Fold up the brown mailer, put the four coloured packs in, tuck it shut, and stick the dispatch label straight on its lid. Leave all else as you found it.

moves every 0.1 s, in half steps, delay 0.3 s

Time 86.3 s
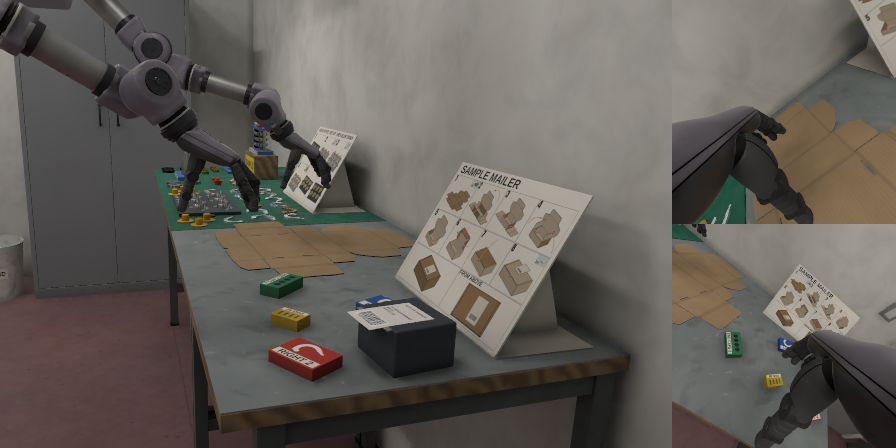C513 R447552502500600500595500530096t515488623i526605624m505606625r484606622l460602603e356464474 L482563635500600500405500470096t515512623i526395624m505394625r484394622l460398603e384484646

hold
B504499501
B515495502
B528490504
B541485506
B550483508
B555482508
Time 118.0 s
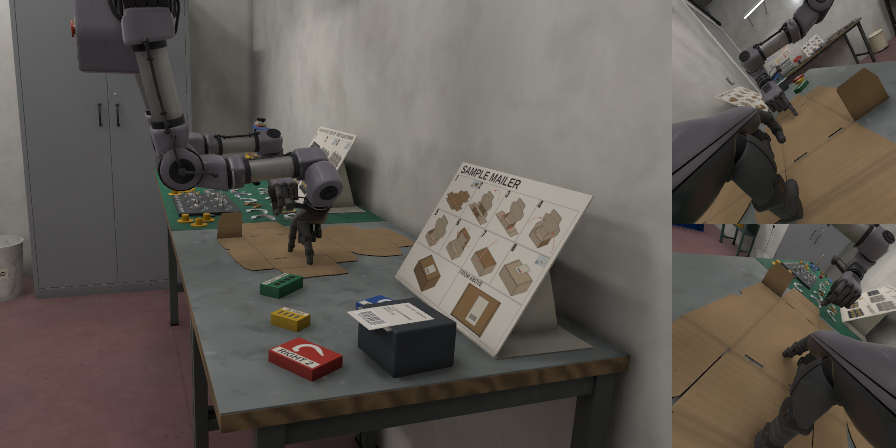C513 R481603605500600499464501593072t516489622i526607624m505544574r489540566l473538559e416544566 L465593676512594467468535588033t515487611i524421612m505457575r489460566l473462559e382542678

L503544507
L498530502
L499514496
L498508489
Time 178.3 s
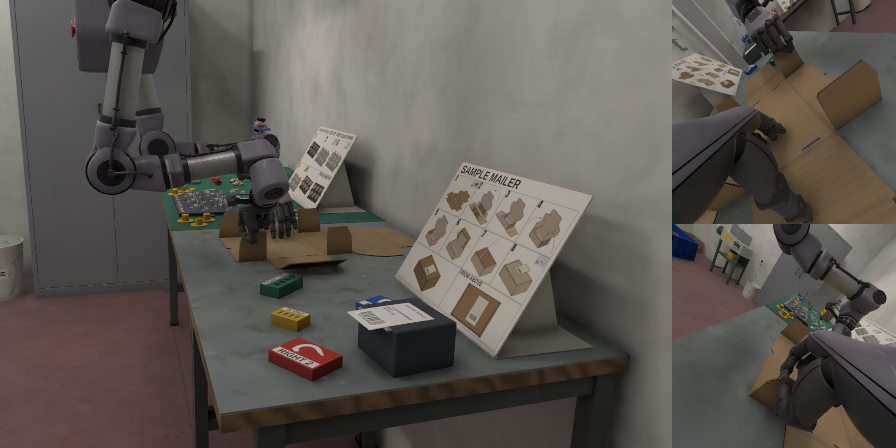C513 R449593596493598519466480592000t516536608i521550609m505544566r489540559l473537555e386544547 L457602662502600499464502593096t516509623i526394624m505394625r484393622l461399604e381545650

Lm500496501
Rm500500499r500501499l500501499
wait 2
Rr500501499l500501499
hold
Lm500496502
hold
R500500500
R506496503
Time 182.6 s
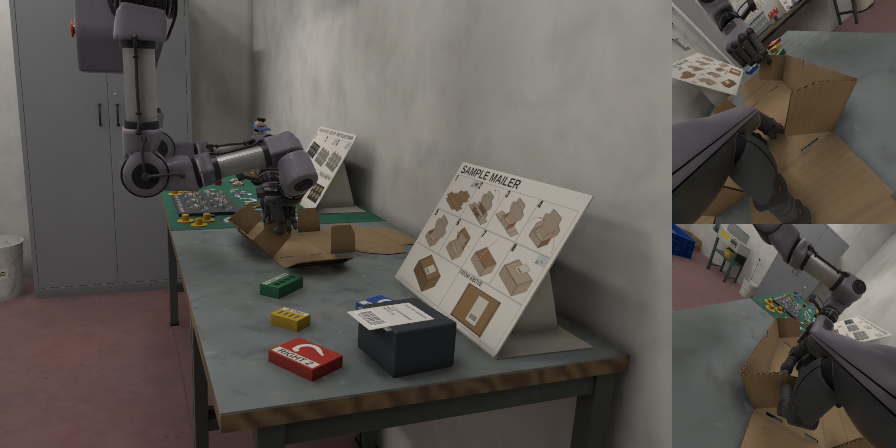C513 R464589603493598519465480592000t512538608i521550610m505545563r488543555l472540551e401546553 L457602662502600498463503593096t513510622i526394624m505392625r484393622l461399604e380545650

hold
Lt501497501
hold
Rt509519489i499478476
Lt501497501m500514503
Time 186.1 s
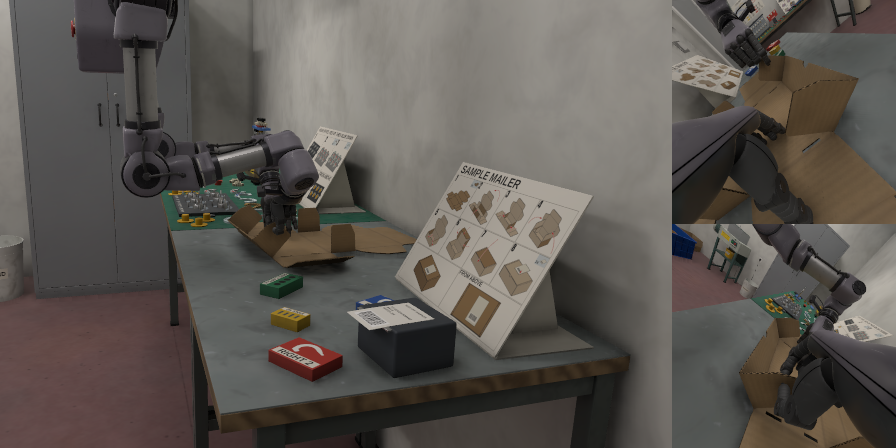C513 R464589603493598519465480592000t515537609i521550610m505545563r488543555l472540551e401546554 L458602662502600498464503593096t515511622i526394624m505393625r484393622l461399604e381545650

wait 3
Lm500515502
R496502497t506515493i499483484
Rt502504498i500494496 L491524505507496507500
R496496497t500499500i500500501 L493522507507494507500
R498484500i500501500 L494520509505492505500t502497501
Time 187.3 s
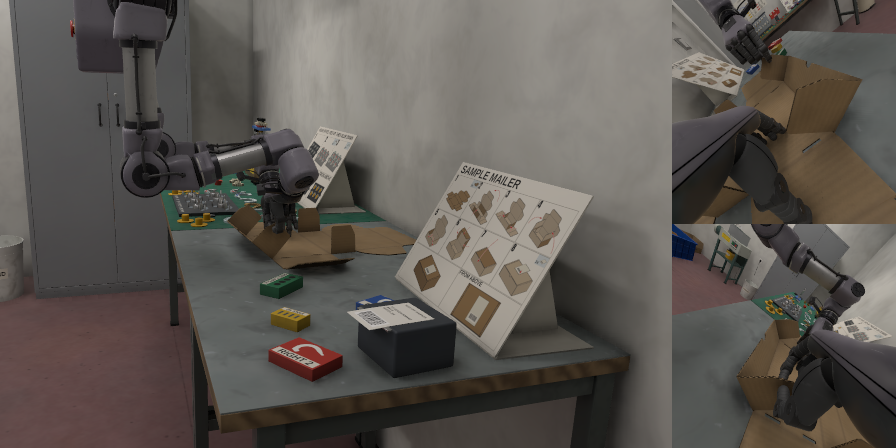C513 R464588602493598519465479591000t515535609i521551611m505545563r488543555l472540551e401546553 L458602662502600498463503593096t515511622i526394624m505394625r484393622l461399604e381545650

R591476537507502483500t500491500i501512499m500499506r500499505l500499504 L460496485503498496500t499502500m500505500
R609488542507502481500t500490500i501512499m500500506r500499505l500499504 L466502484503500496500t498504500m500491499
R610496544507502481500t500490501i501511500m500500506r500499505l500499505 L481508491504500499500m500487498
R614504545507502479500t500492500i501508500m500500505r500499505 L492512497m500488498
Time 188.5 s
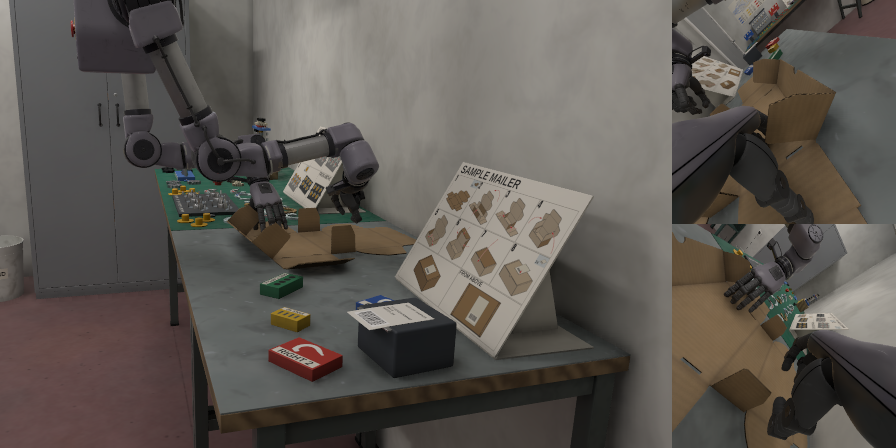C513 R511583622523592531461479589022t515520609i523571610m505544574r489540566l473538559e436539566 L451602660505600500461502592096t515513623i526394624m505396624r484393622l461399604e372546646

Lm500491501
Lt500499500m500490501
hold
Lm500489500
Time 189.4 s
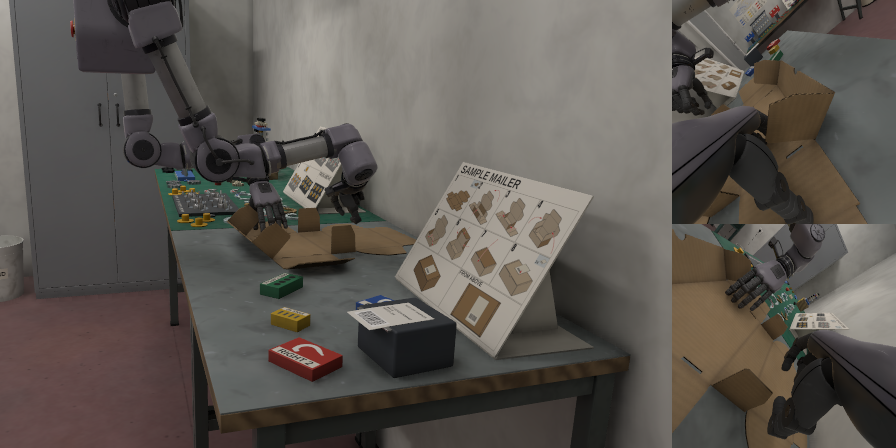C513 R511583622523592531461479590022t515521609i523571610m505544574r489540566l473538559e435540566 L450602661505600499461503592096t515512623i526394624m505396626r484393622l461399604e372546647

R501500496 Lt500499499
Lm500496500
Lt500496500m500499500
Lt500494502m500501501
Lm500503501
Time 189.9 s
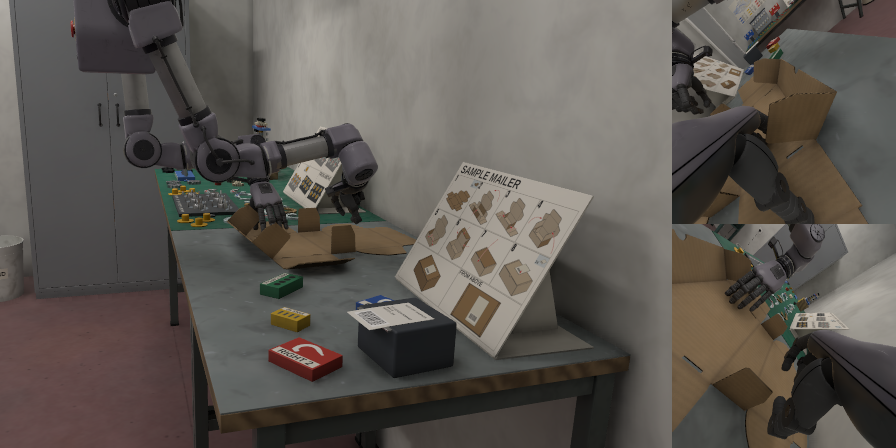C513 R511583622523592531461479590022t515521609i523571610m505544574r489540566l473538559e435540566 L451602661505600500460502592096t516514622i526394624m505387625r484393622l461399604e372546646

Lm500504502
Li500501500m500505502
Lm500507502
Lt499495501m500508502
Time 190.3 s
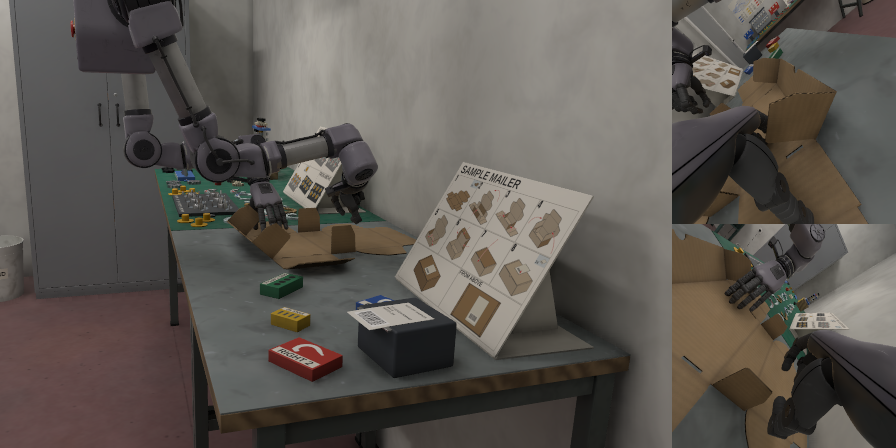C513 R511583622523592531461479590022t515521609i523571610m505544574r489540566l473538559e435539566 L451602661505600500460502592096t515513622i526394624m505386624r484393622l461399604e373546646

Lm500509503
Li500501501m500510503
Lt499495501m500512504
Lm500513504
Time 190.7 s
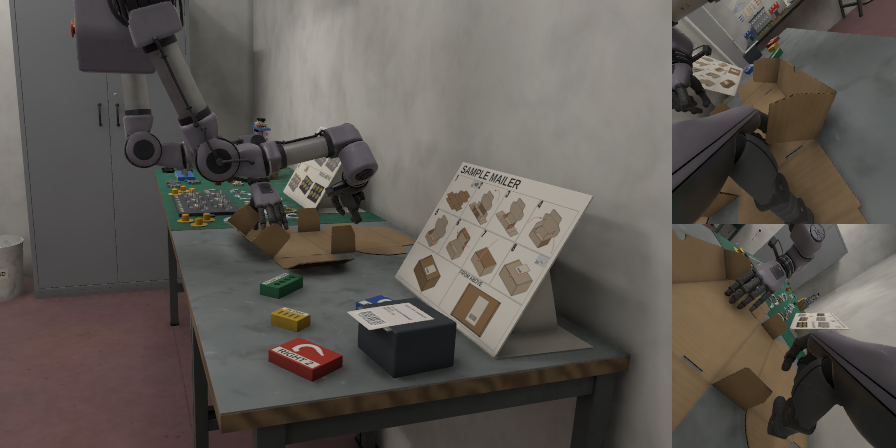C513 R511583622523592531461479590022t515521609i523571610m505544574r489540566l473538559e435539566 L451602660504600500460502592096t515513622i526394624m505387624r484393622l461399604e373546646

Lm500514503
Lm500514503
Lm500515503
Lm500516503
Lm500517503
Lm500518503
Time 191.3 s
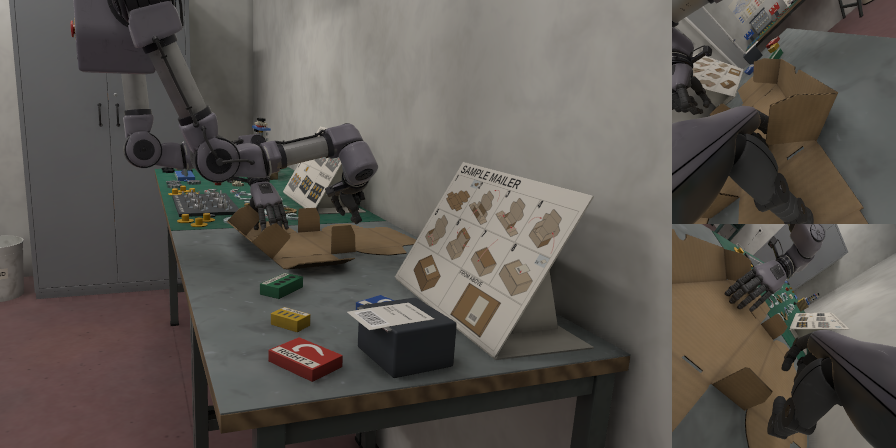C513 R511583622523592531461480590022t515521609i523571610m505544574r489540566l473538559e435539566 L451602660505600500460502592096t515513622i526395625m505389624r484393622l461399604e373546646

Li500499499m500518503
Lm500519503
Lm500520503
Lt500495501m500520503
Lm500521503
Li500500501m500522503
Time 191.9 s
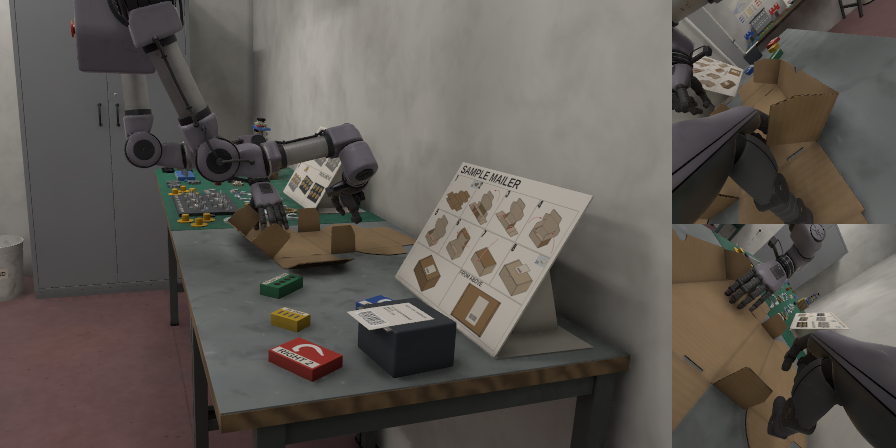C513 R511583622524592531461480590022t515521609i523571610m505544574r489540566l473538559e435539566 L451602660505600500460502592096t515513622i526395624m505390624r484393622l461399604e373546646

hold
Lm500523503
hold
Lm500523503
Lm500524503
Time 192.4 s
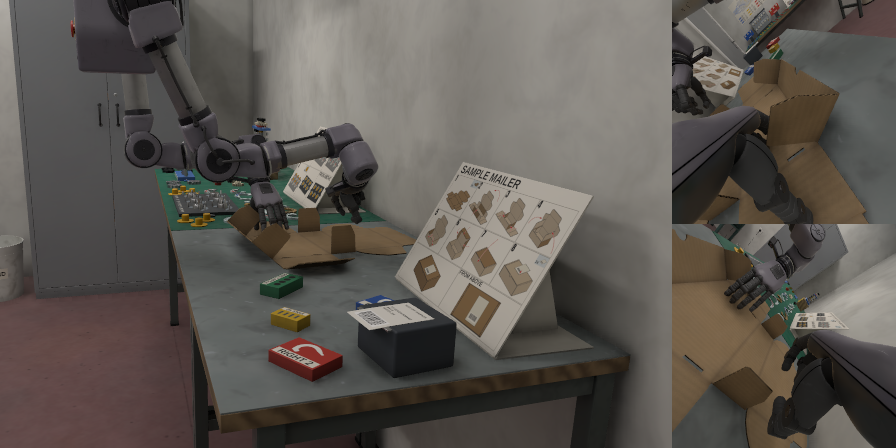C513 R511583622524592531461480590022t515521609i523571610m505544574r489540566l473538559e435539566 L451602659505600499461502592096t515512622i526395624m505391625r484393622l461399604e373546646

hold
Lm500524503
Lm500525503
Lt501495501
hold
Lm500525502
Lt501496501
hold
Lm500525502
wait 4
R498520502t500501500i500499500
R498540502
R498546502t501505498i500495498m500500499r500500499l500500499
R498542500t500501500i500499500m500500501r500500501l500499500
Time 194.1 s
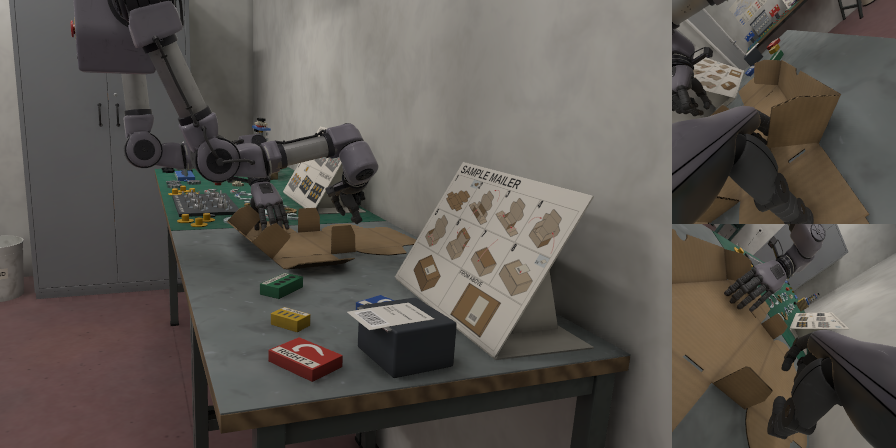C513 R511583622524592531461480590022t515521609i523571610m505544574r489540566l473538559e435539566 L452602659505600499461503592096t515513622i526395624m505393625r484393622l461399604e373546646

R498528500t500502499i500498499m500500501r500500501
Rt500506499i499494498m500500498r500500498l500500499
Rt500499500i500500501m500499500r500500499l500501500
Rt500498501m500500501
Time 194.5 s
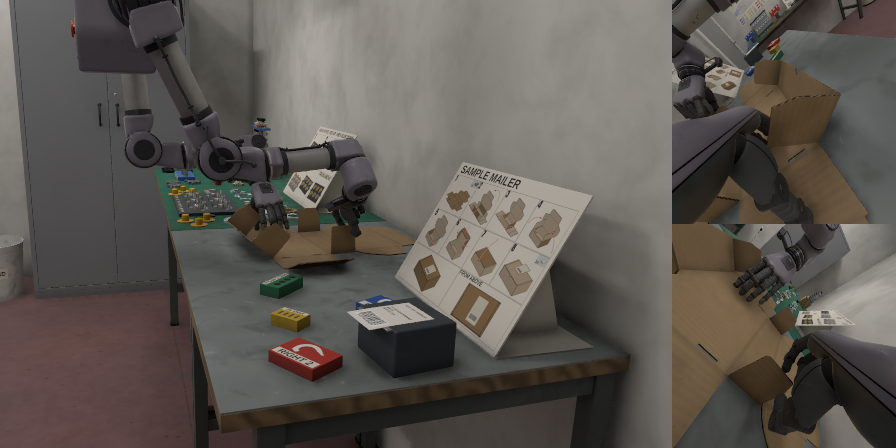C513 R511592622523592531461480590017t516523608i523568609m505544574r489540566l473537559e436539566 L452602659505600499461503592096t515512622i526395624m505393625r484393622l461399604e373546646

Rm500500501r500500501l500500501
Ri500502500
R495502503
R495502505
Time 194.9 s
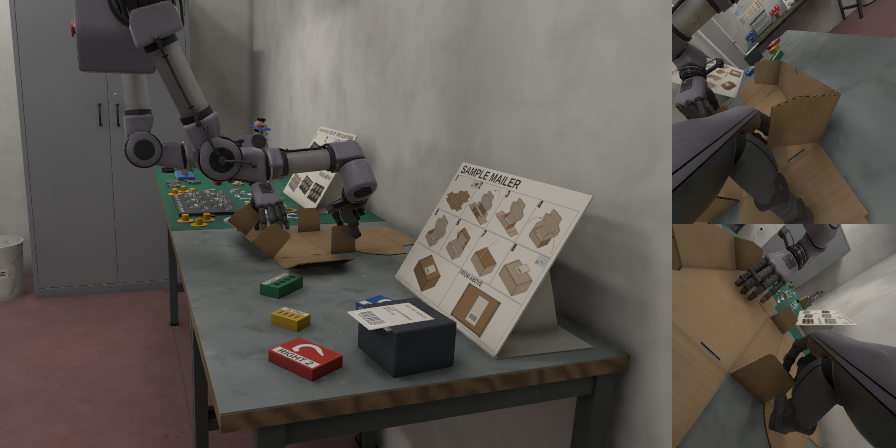C513 R511593622524592531461480590017t516524608i523568610m505543574r489540565l473538559e436539566 L452602659505600499461503592096t515512622i526395624m505394625r484393622l461399604e373546646

hold
Lm500524501
R498500500
hold
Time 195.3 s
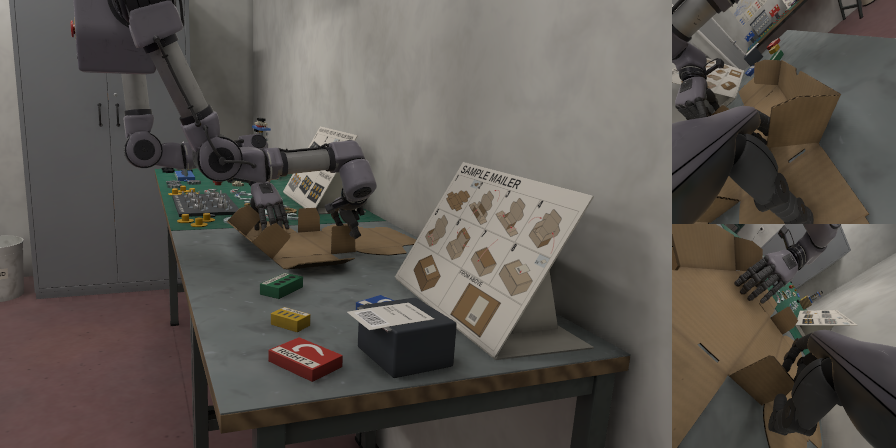C513 R511593622523592531461480590018t516523609i523569610m505544574r489540566l473538559e436539566 L452602659505600499461503592096t515512622i526395624m505394625r484393622l461399604e373546646

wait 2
Lm500521502
hold
Rt500503500i500497500 Lm500520503
Rt500505500i500495500
Ri500495500 Lm500519503
Ri500495500
Ri500495500 Lm500518502
Rt500501500i500495500
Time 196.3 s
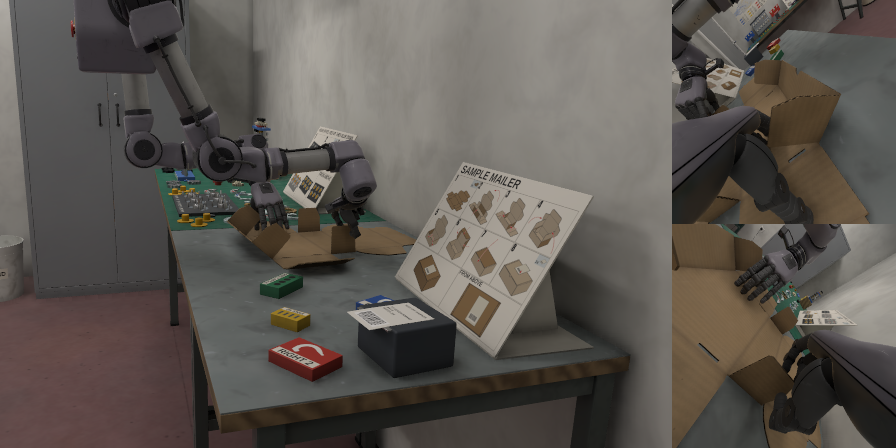C513 R511593622524592531461480590014t516526609i523566610m505544574r489540566l473538559e436539566 L452602659505600499461503592096t515512622i526395624m505396625r484393622l461399604e373546646

Rt500503500i500495500 Lm500517502
Rt500504500i500495500
Rt500504500i500495500
Rt500504500i500495500 Lm500516503
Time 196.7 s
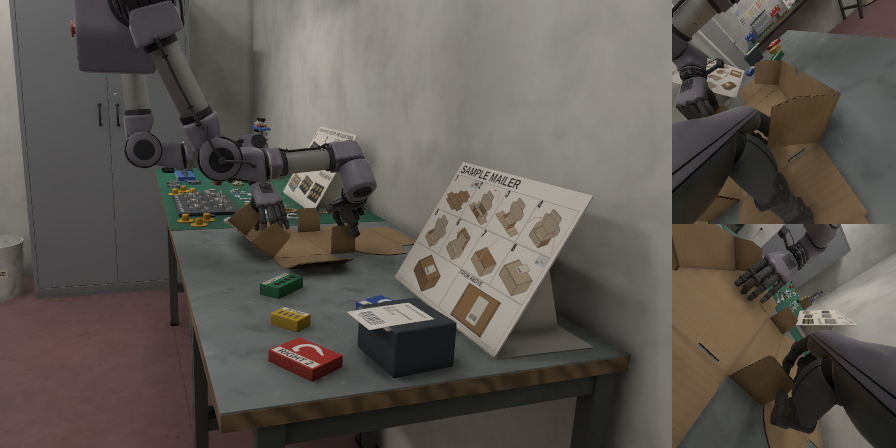C513 R511593622524592531461480590008t516529609i522560610m505544574r489540566l473538559e436539566 L452602659505600499461503592096t515512622i526395624m505396626r484393622l461399604e373546646

Rt500504500i500495500
Rt500504500i500496500 Lm500515502
Rt500504500
Rt500503498i500497498 Lm500515502
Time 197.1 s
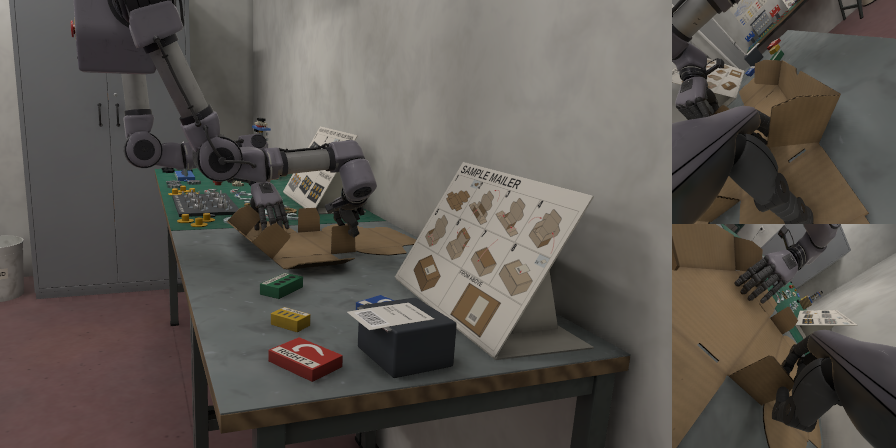C513 R511593622524592531461480590000t516533609i521554610m505544574r489540566l473538559e436539566 L452602659505600499461503592096t515512622i526395624m505396626r484393622l461399604e373546646

R498502502t501511493i499489491m500500498r500500498l500500498
Rt503519488i499482485m500500497r500500497 Lm500514502
Rt504521487i499481484m500500497r500500497l500500497
Rt504522487i499480484m500500497r500500497 Lm500513502
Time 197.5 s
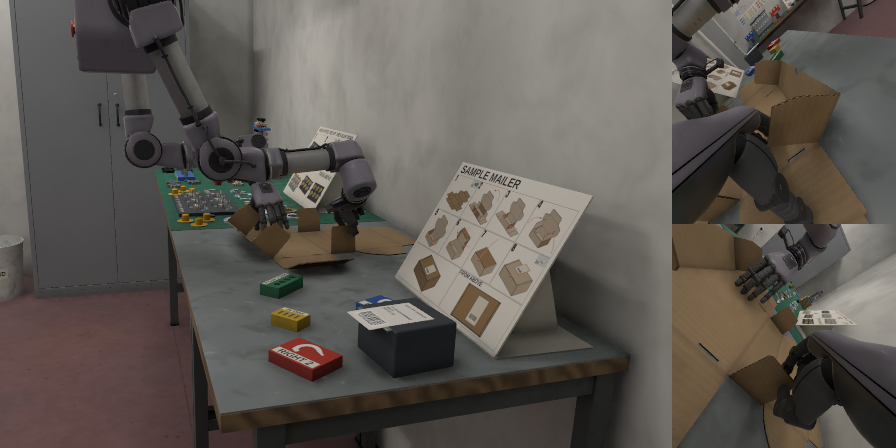C513 R511593622524592531461480590000t516536609i521551610m505544574r489540566l473538559e436539566 L451602659505600499461503592096t515511623i526395624m505395626r484393622l461399604e373546646

Rm500500497r500500497l500500498
Rm500500497r500500497l500500498
R498500502t504522486m500500497r500501497l500500498 Lm500512502
hold
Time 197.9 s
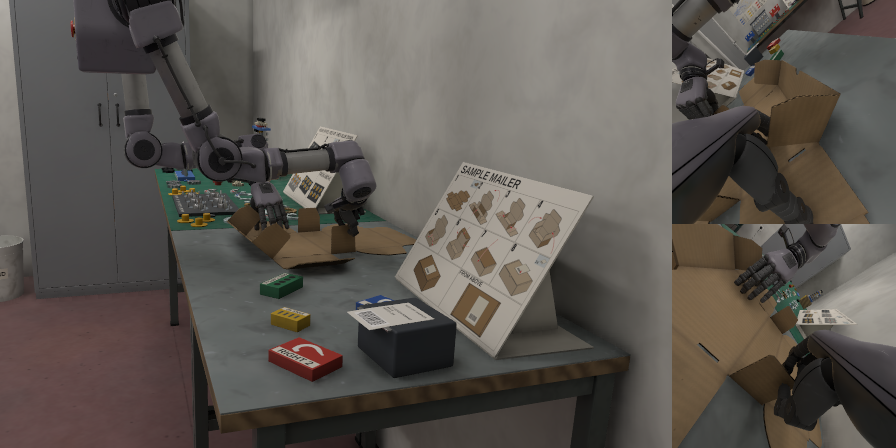C513 R511593622524592531461480590000t515537608i521550609m505544570r489540562l473538556e436539566 L451602659505600499461503592096t515511623i526395624m505395626r484393622l461399604e373546646

Rm500500497r500501498l500501498
R496500501 Lm500512502
Rm500500497r500501498l500501498 Lm500511502
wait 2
Rm500501499r500501499l500501499
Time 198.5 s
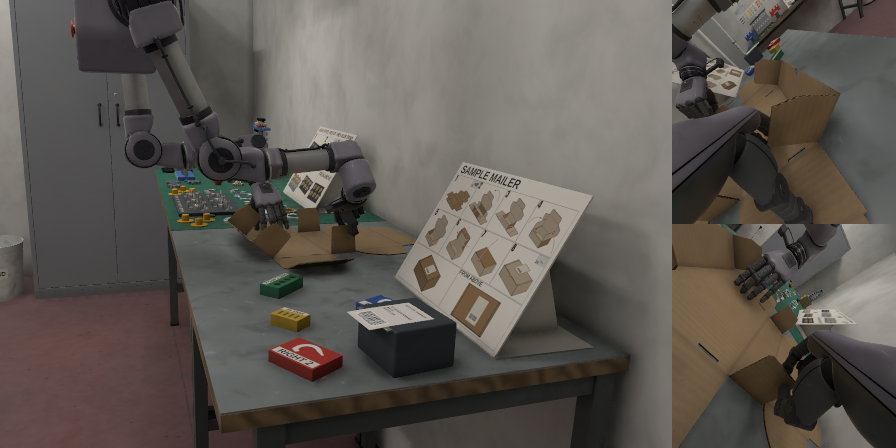C513 R511593623524592531461480590000t515537608i521550609m505544565r488541557l473538553e436539566 L451602659505600499460503592096t515511623i526395624m505395625r484393622l461399604e373546646

hold
Lm500510503
hold
R494498499
R488494496 Lm500510502
R479490493
R469486489 Lt500497500
R460486485 Lm500509502
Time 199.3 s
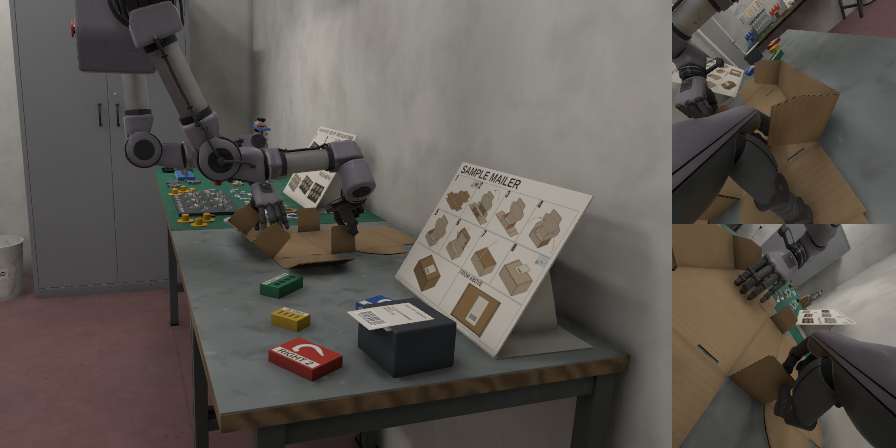C513 R511593623524592531461480590000t515537608i521550609m505545562r488543555l472540551e435539566 L451602660505600499460503592096t515510623i526395624m505394626r484393622l461399604e373546646

R454490484 Lt500497501
R452496482i499479481
R448502482 Lt500497501
R448508482t507520489i498478480 Lm500509503
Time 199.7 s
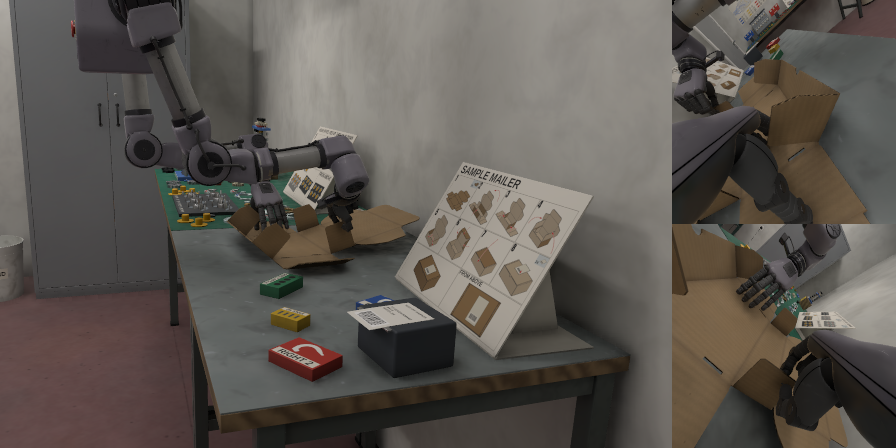C513 R506590620525592531461480590000t513538608i521550611m505545562r488543555l472540551e429542564 L451602660505600499461502592096t515510622i526395624m505394625r484393622l461399604e373546646

R448516482 Lm500508503
R448524482t508519491i499478478
R450532486
R453538488
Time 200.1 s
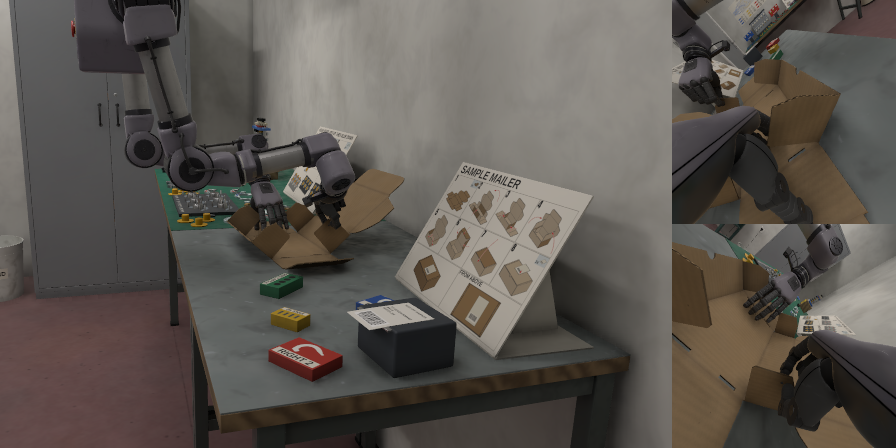C513 R498588617525592531462480590000t512539606i521551612m505545562r488543555l472540551e421544561 L451602660505600499461502592096t515511623i526395624m505395625r484393622l461399604e373546646

R459542489t506518493
R469538493 Lm500507503
R480526497
R491514503t504518494i498477477 Lt501497501
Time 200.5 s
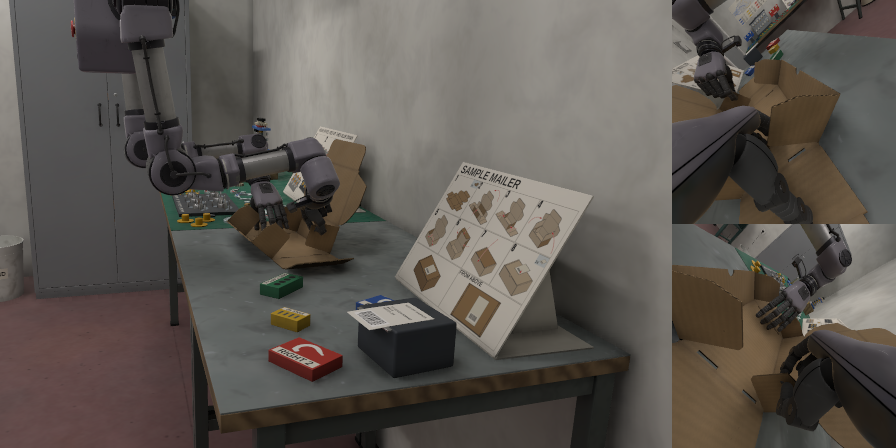C513 R490592613525592532462479590000t514539604i521552612m505545562r488543555l472540551e412546558 L451602660505600499461503592096t515511623i526395624m505395625r484393622l461399604e373546646

Lm500507502
hold
Lm500506502
Rt504517495i498476476 L491522503
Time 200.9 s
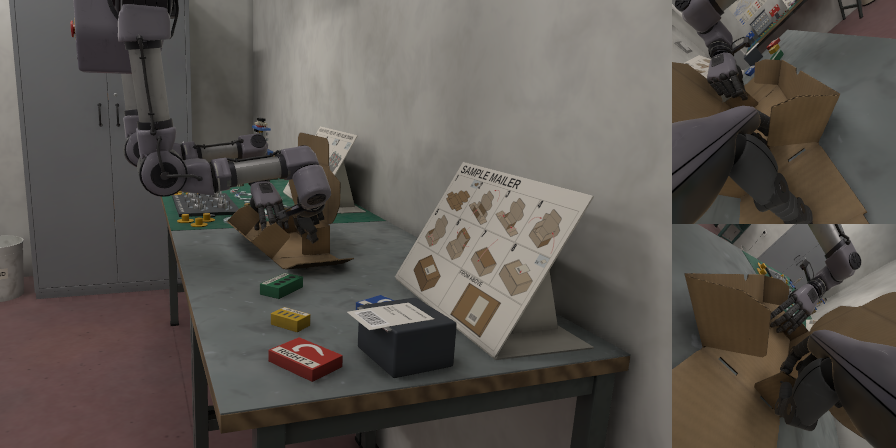C513 R486595612524592532462479590000t515538605i521552612m505545562r488543555l472540551e409546557 L451602660505600499461503592096t515511623i526395624m505395626r484393622l461399604e373546646

Lm500505502
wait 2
Lm500505502
hold
Rt504517496i499476475 Lt502498500m500505502
hold
Lm500505502
Lt502497501m500505502
hold
Rt504520493
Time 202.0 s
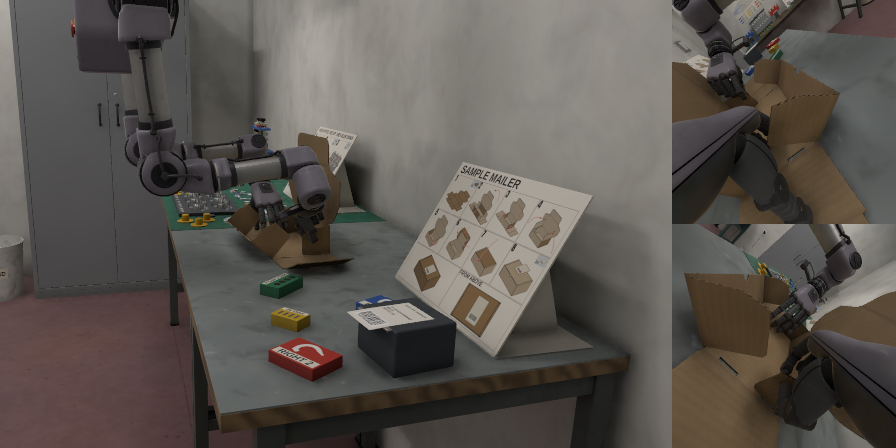C513 R486596612524592531461480590000t516537606i521551611m505545562r488543555l472540551e409546557 L451602660505600500461502592096t515510623i526395624m505394625r484393622l461399604e373546646

Lm500504502
hold
hold
hold
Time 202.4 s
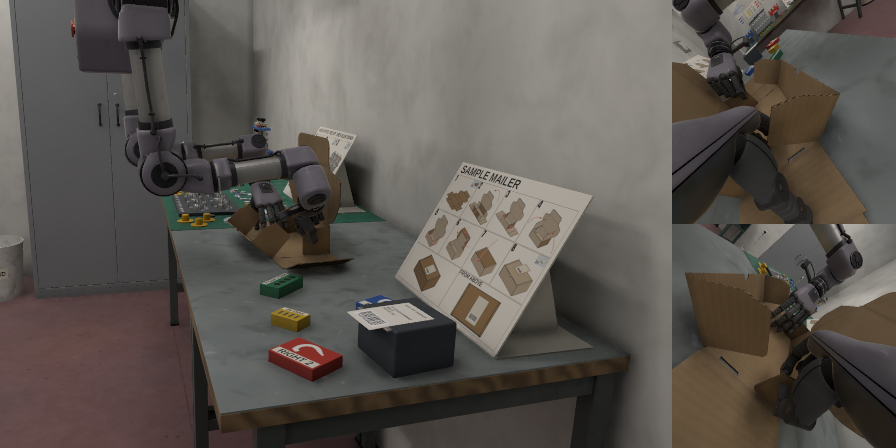C513 R486596612524592531461480590000t516536608i521549610m505545562r488543555l472540551e409546557 L451602660505600500461502592096t515510623i526395624m505394625r484393622l461399604e373546646

Lt502498500
hold
Lt502497501
Lt502498501
hold
hold
hold
Lm500503503
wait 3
Lm500503502
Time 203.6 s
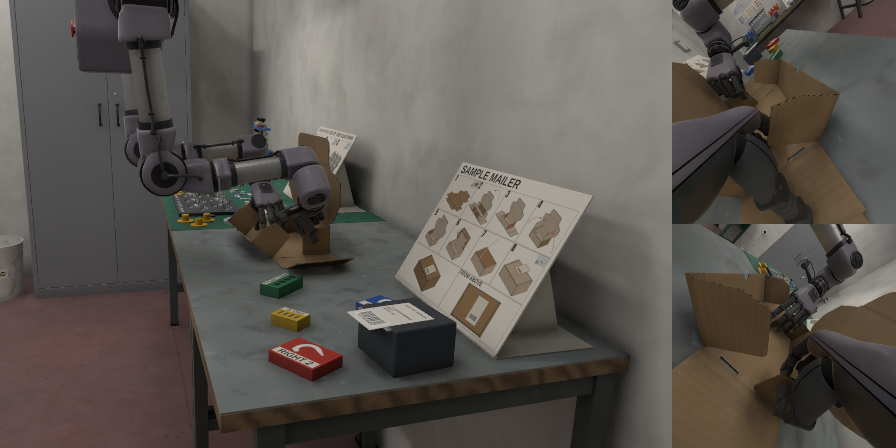C513 R486596612524592531461480590000t516536608i521549610m505545562r488543555l472540551e409546557 L451602660505600500461502592096t515510623i526395624m505394625r484393622l461399604e373546646

hold
hold
Lm500503501
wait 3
Lm500502502
hold
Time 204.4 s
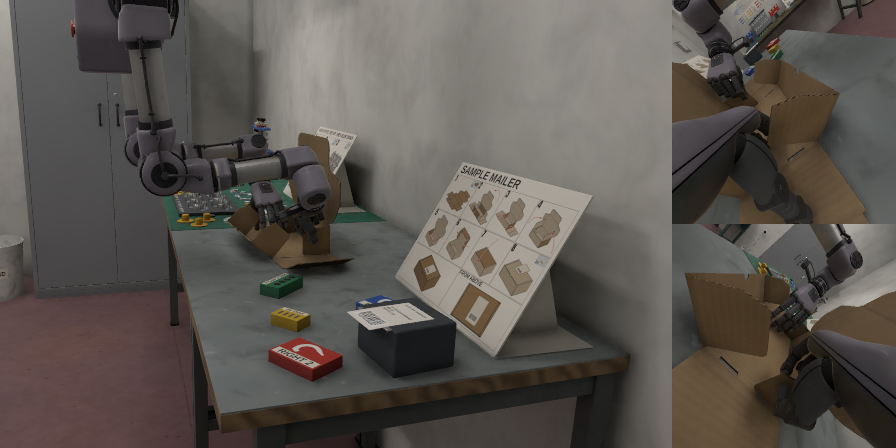C513 R486596612524592531461480590000t516536608i521549610m505545562r488543555l472540551e409546557 L451602660505600499461502592096t515510623i526395624m505394625r484393622l461399604e373546646

hold
hold
Lm500503502
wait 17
Lt502499500
hold
Rt503520492i499478476
hold
hold
hold
hold
Lt502498501
hold
hold
Lt502498500
hold
hold
hold
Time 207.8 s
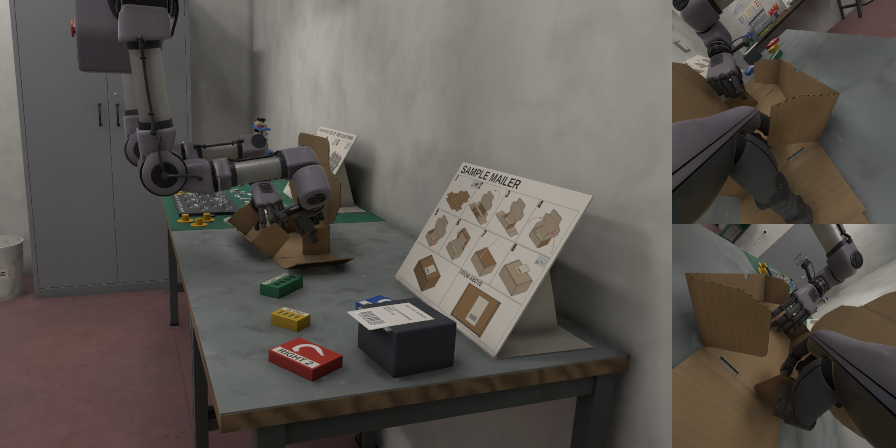C513 R486596612524592531461480590000t516536608i521549610m505545562r488543555l472540551e409546557 L451602660505600500461502592096t515510623i526395624m505394625r484393622l461399604e373546646

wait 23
Lt503498501
hold
L492516501503498505500
L492498501498498502500
L493472503492498501500m500503502
L500442510482498497500t500499500m500501500
L506426515476500496500t498503500m500498499
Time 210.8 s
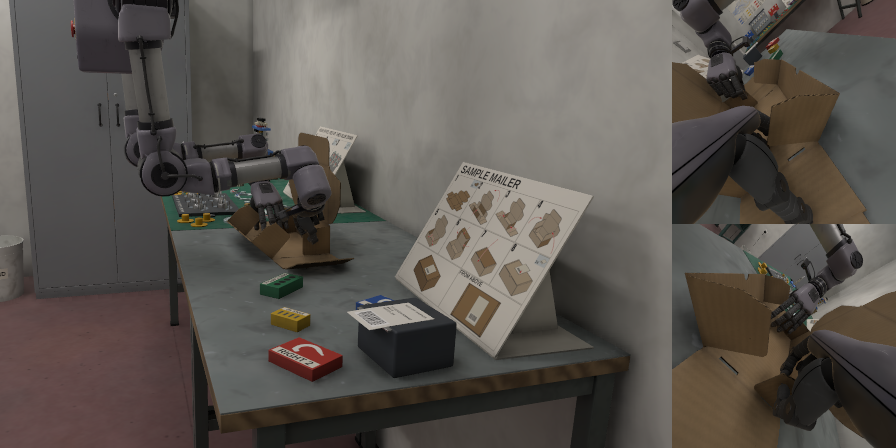C513 R486596612524592531461480590000t516536608i521549610m505545562r488543555l472540551e409546557 L451602660505600500461502592096t516510623i526395624m505394625r484393622l461399604e373546646

L502422523480502497500t497504500m500497498
R500506500 L502426527484500497500
L501456516
hold
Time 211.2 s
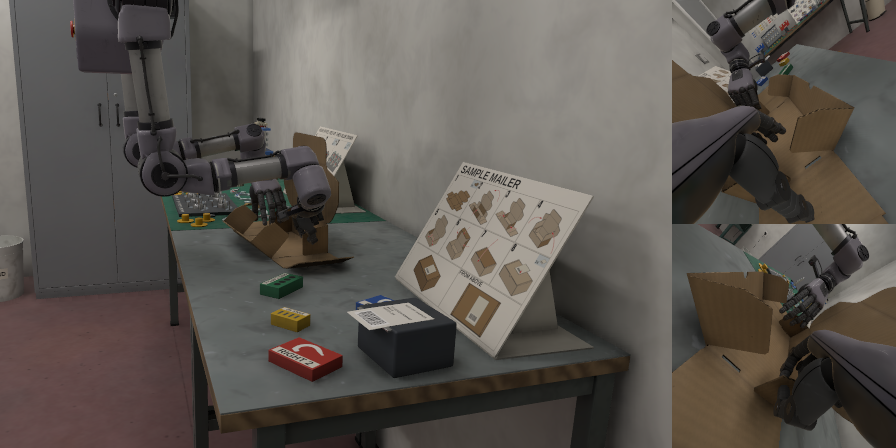C513 R485596612524592531461480590000t515536609i521548609m505545562r488543555l472540551e409546557 L451591661507599488460514591096t517509623i526395624m505396627r484394622l461399604e370546654

L500500500
hold
Rt504521490
hold
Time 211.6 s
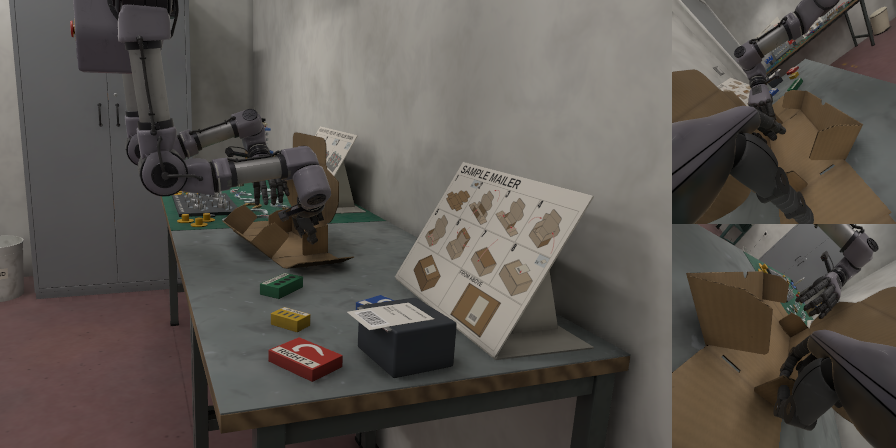C513 R485596613524592531461480590000t515536609i521548609m505545562r488543555l472540551e410546557 L451581664508598482461520590096t515512623i526395624m505394625r484394622l461399604e369546662

hold
Lm500509500r500503500
Lm500530494r502525500l502509504
Lm500552474r505555483l508538503
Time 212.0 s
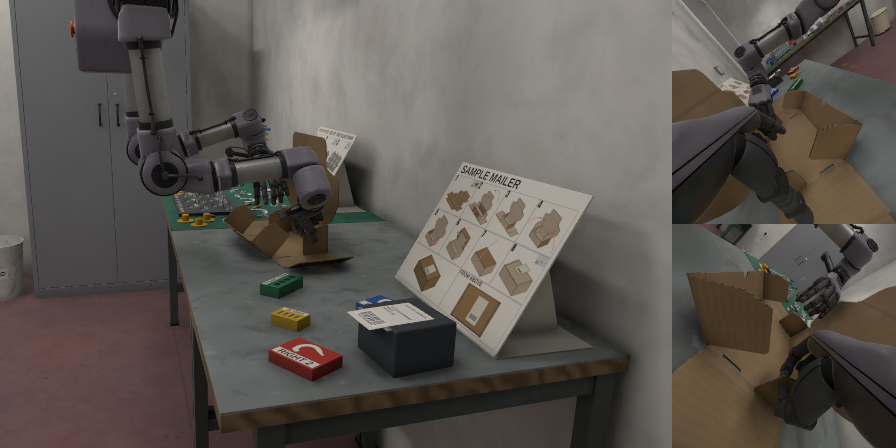C513 R485596612524592531461480590000t515536609i521548609m505545562r488543555l472540551e410546557 L451581664508598481460520590096t515512623i526395624m505394625r484394622l461399604e369546663

Lm500549454r504557458l512559481
Lm500528459r502536452l509548453
Lr500511467
Lm500502493l500502476
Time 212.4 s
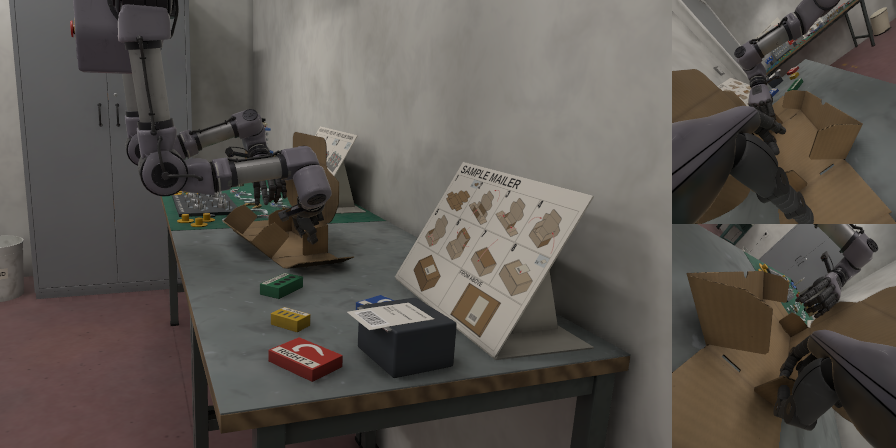C513 R485596612524592531461480590000t515536609i521548609m505545562r488543555l472540551e410546557 L451581664508598481461520590080t515512623i526395624m505440608r488439613l467428610e369546663

Lr500501494
Lm500500499r500500496l500499497
Lr500499497
hold
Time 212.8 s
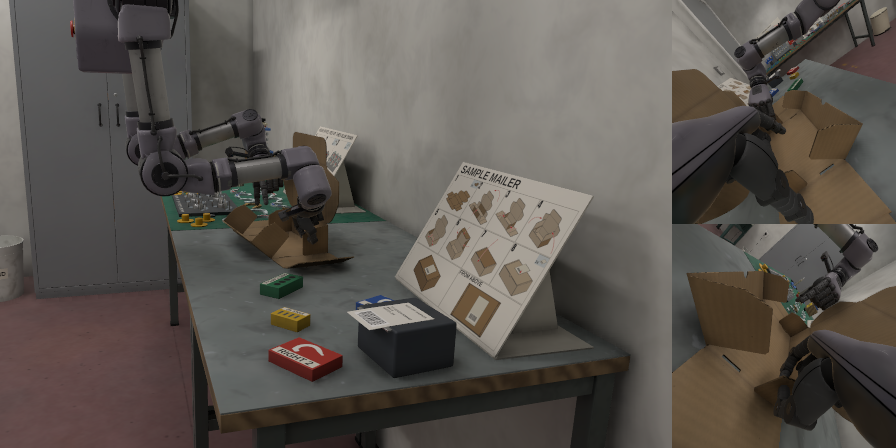C513 R485596612524592531461480590000t515536609i521548609m505545562r488543555l472540551e410546557 L451581664508598481460520590071t515512623i526395624m505457575r489461570l473463562e369546663

hold
Ri499480478
hold
hold
hold
hold
hold
hold
hold
hold
hold
hold
hold
hold
hold
hold
hold
hold
Rt504521489i499480479
hold
hold
hold
hold
hold
hold
hold
hold
hold
hold
hold
hold
hold
hold
Rt505522488i499480480
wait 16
Ri499480481 L496490510481482515500t500495501i500504501
L495484521465462531500t500491501i499508501
L496482526457454538500t500489501i499510501
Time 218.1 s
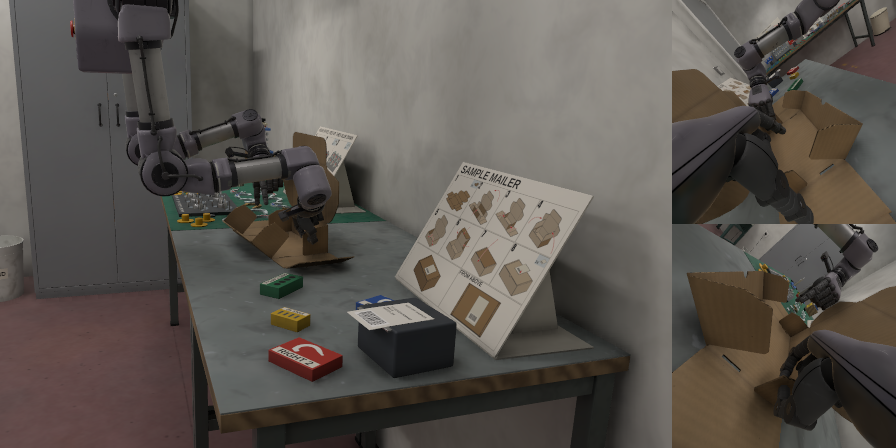C513 R485596612524592531461480590000t515536609i521548609m505545562r488543555l472540551e410546557 L451581664508598481461520590071t515512623i526395624m505456575r489460566l473462560e369546663

L500486514455454537500t500494500i499510500
L501490506455452539500t500495500i500505500
L499494504457454538500t500499500i500501500
L500496502455454537500t500490501i500508501m500500499r500500499l500500499
